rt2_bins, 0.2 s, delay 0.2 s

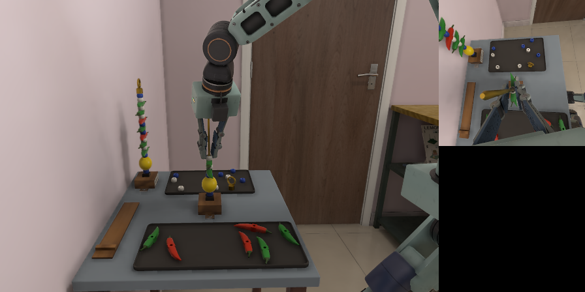R 543 -230 926, 7 -42 -91, -99 -16 0, 16. Camera 598 501 1170, -10 -95 -30, -99 11 0

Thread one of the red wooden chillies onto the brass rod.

0 128 128 128 128 128 128 207
